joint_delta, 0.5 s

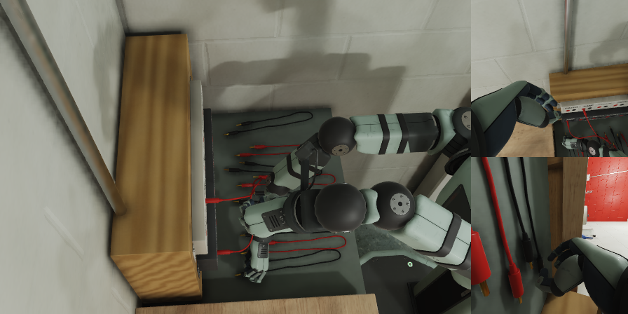R joints 96 3 9 69 -39 -5 -105, 593 -25 17, 55 17 -82, -21 98 6, 10, tips 15 23 90, 15 55 92, 5 36 62, -8 34 55. L joints 154 -1 33 49 30 -62 29, 585 27 587, 4 -61 -79, -92 -33 20, 9, tips 13 -29 105, 18 -50 105, 3 -50 105, -10 -51 102. Torso joints 752. Base. Camera 639 380 1363, -2 -50 -87, -100 6 -1

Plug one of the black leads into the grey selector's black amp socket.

R476496505489511520508494t500505501i501495500m500500500r500500500 L500500500499500500500501t500500500i500499500m500500500r500499500 B500500500
